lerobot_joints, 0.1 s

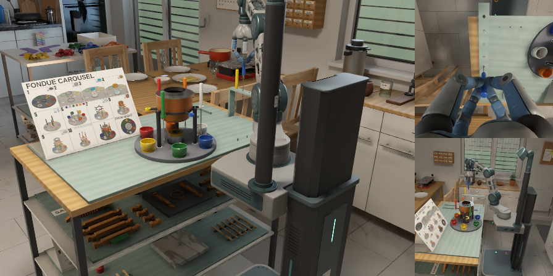R joints 45 -14 14 67 -1 99 -75, 499 -307 300, 0 0 -100, 70 71 0, 7, tips 0 -13 156, 13 0 157, 0 13 156, -13 0 156. Torso joints 588. Base. Camera -762 990 673, 70 -60 -39, -65 -76 1
{"j1.pos": 44.7, "j2.pos": -14.0, "j3.pos": 13.5, "j4.pos": 67.4, "j5.pos": -0.9, "j6.pos": 99.1, "j7.pos": -75.2, "grip.pos": 5, "thumb_x.pos": 0.0, "thumb_y.pos": -12.9, "thumb_z.pos": 156.2, "index_x.pos": 13.0, "index_y.pos": 0.0, "index_z.pos": 156.6, "middle_x.pos": 0.0, "middle_y.pos": 13.4, "middle_z.pos": 156.5, "ring_x.pos": -13.3, "ring_y.pos": 0.0, "ring_z.pos": 156.4, "t1.pos": 588.1, "forward.pos": 0.0, "left.pos": 0.0, "turn_left.pos": 0.0}

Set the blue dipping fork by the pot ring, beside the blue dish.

{"j1.pos": 44.5, "j2.pos": -13.8, "j3.pos": 13.7, "j4.pos": 65.9, "j5.pos": -0.7, "j6.pos": 100.4, "j7.pos": -75.4, "grip.pos": 0, "thumb_x.pos": 0.0, "thumb_y.pos": 3.2, "thumb_z.pos": 146.8, "index_x.pos": -12.2, "index_y.pos": 0.0, "index_z.pos": 140.1, "middle_x.pos": 0.0, "middle_y.pos": -11.7, "middle_z.pos": 140.1, "ring_x.pos": 11.8, "ring_y.pos": 0.0, "ring_z.pos": 139.9, "t1.pos": 588.2, "forward.pos": 0.0, "left.pos": 0.0, "turn_left.pos": 0.0}
